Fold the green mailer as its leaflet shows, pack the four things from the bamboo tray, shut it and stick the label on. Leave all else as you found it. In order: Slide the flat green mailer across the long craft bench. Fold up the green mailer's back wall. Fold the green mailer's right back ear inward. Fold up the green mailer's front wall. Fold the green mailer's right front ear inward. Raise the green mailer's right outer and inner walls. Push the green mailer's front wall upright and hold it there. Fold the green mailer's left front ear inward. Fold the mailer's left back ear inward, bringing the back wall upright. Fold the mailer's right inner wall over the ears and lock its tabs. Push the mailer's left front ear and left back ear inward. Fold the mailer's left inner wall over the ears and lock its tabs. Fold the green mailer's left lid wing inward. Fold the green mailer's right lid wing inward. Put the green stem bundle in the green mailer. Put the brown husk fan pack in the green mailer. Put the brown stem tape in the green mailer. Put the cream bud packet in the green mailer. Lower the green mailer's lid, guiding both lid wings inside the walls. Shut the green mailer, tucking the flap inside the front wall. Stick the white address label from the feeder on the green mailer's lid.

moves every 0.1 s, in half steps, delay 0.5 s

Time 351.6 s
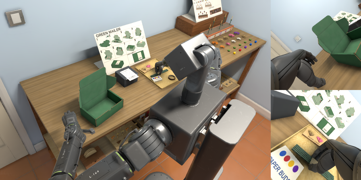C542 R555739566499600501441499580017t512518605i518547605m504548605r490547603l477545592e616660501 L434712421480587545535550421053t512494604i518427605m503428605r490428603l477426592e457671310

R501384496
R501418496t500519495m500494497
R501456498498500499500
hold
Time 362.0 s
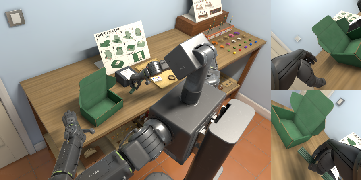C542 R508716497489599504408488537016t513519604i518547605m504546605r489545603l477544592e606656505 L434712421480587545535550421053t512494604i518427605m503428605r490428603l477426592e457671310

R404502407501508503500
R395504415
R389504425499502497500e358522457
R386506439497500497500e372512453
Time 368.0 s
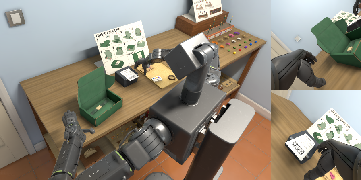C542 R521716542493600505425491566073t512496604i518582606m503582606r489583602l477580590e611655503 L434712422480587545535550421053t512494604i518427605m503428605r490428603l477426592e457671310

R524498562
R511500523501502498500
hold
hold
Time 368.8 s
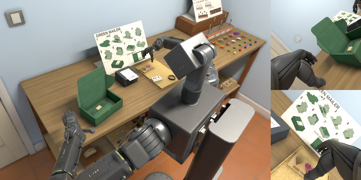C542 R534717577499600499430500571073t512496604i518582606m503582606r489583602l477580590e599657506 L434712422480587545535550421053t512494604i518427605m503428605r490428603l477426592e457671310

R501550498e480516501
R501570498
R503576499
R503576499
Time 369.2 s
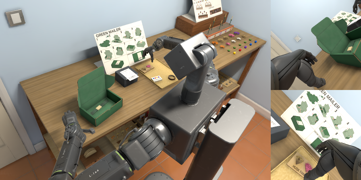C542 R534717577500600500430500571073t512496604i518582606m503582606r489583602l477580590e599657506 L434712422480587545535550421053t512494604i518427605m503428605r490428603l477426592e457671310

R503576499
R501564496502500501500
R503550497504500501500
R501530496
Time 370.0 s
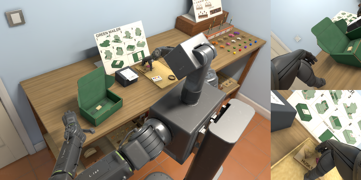C542 R534737577499600500429500571073t512496604i518582606m503582606r489583602l477580590e592666505 L434712422480587545535550421053t512494604i518427605m503428605r490428603l477426592e457671309

Rt501513500i500489500m500488500r500489500l500489502
Rt501515500i500487500m500487500r500489500l500494500
Rt500514500i500494500m500488500r500494500l500497500
Rt500507500i500495500m500495500r500495500
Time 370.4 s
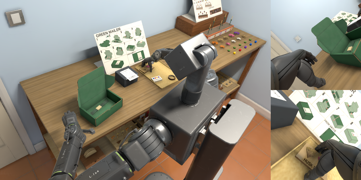C542 R534739577499600501429498571073t512496604i518582606m503582605r489583602l477580590e591668505 L434712421480587545535550421053t512494604i518427605m503428605r490428603l477426592e457671310

Rt500505501i500499500m500500501r500500499l500498500
Rt501511500i500496500m500499500r500499500
R503508499t501518500i500493500m500498500r500499500
Rt501520500i500492500m500497500
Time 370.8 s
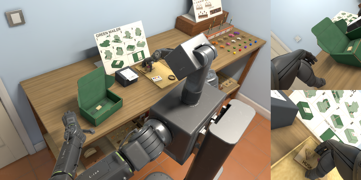C542 R534739577499600501429499571056t512502604i518571605m503571605r489571602l477569592e591668505 L434712421480587546535550421053t512494604i518427605m503428605r490428603l477426592e457671310

R503506499t501520499r500498500
R501496498m500496499
R501480498t501518499i499492499
R500444500
R503406499
R501384496498500499500e530438505
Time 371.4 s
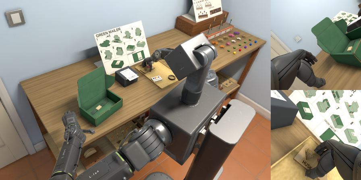C542 R534739577499600501429499571054t513504604i518570606m503570605r489570602l477567592e591668505 L434712421480587546535550421053t512494604i518427605m503428605r490428603l477426592e457671310

R501384496
R501416498
Rt499517499i500491500r501497500
hold
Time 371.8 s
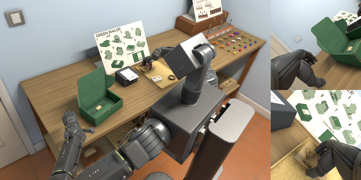C542 R534734578499600501429499571053t513505604i517570605m503570605r489570602l477567592e593666505 L434712422480587545535550421053t512494604i518427605m503428605r490428603l477426592e457671310

hold
hold
hold
hold
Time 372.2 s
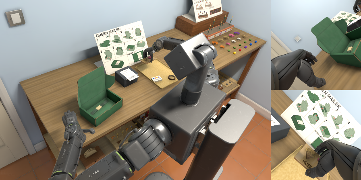C542 R534717577500600500429500571053t513505605i517570605m503570605r489570602l477567592e598657506 L434712421480587545535550421053t512494604i518427605m503428605r490428603l477426592e457671310

R498498454505498504500
R493498410510496508500
R489498374512492513500
R482496363513490516500
R469498363510490514500
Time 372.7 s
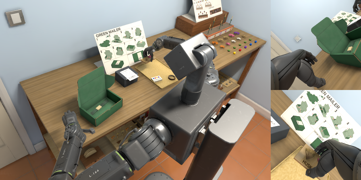C542 R534717578500600500429500571053t513505604i517570606m503571605r490570602l477567592e598656506 L434712422480587545535550421053t512494604i518427605m503428605r490428603l477426592e457671310

R457498367506488513500
R447498372505488510500
R443498377505486510500
R440498378505486510500
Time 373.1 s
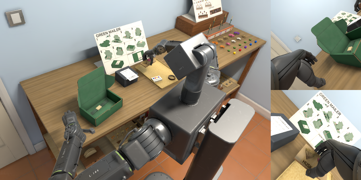C542 R533717564495600506428492569053t513505604i517570606m503571605r490570602l477567592e609655504 L434712422480587545535550421053t512494604i518427605m503428605r490428603l477426592e457671309

R440498378505486510500e476508508
R440498378505488510500
R440496380505488508500
R440498380505488508500
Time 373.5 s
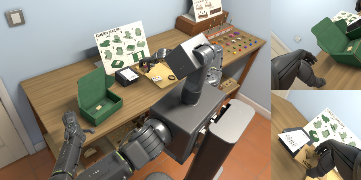C542 R525716542488599511424484563053t513505604i517570606m503571605r490570602l477567592e617655501 L434712422480587545535550421053t512494604i518427605m503428605r490428603l477426592e457671310

R442496381505488508500
R442498381505488510500
R439498382505488510500e423526512
R429500385
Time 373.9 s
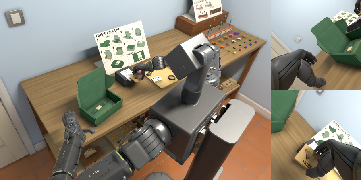C542 R513716519481597513421477556053t513505604i517570606m503571605r490570602l477567592e613658502 L434712422480587545535550421053t512494604i518427605m503428605r490428603l477426592e457671310

R420500392501498503500
R409502399500504500500
R405504405498508499500e351530484
R404508418497508497500
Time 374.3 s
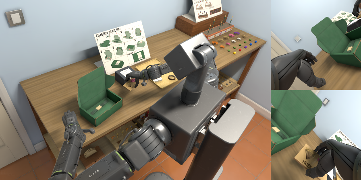C542 R502716499475596515418471550053t513505604i517570606m503571605r490570602l477567592e603662505 L434712422480587545535550421053t512494604i518427605m503428605r490428603l477426592e457671310

R408514437496510494500t498516499i501491499m501495500r499497499
R424530457493510489500
R443548475488510485500
R465576491484510479500
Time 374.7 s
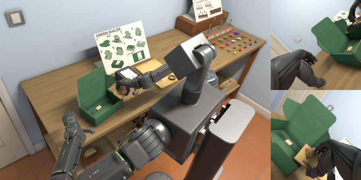C542 R487716482474595516419470550053t513505604i517570606m503571605r490570602l477567592e580668505 L434712422480587545535550421053t512494604i518427605m503428605r490428603l477426592e457671310

R478596501481510476500t502516499i499491499e460534470
R492586504483506477500e474526478
R502562501487504483500e484516486
R507540498490500488500
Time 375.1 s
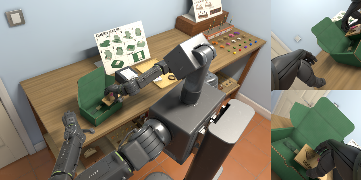C542 R473721473481597513421477556053t510505604i519570606m504571605r489570602l477567592e561672499 L434712421480587545536550421053t512494604i518427605m503428605r490428603l477426592e457671310

R510530497491500488500t501512499i500493499m500496499
R507520498t500504500i500498500m500498500
Rt500499500i500501500m500501500r500501500
Rt500499500i500501500m500501500r500501501l500502500
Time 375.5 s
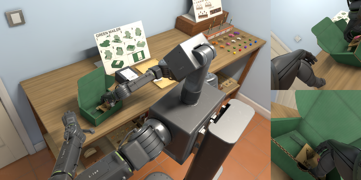C542 R470735472495600504421493561053t511505604i518570605m504571606r488568601l477567592e556677495 L434712421480587545536550421053t512494604i518427605m503428605r490428603l477426592e457671310

Rt500498500i500502500m500502500r500502501l500503500
Rt500497500i500502500m500503500r500503501l500504500
Rt500494500i500506500m500506500r500508501l500506500
Rt501494500i499506500r500510501l500508499
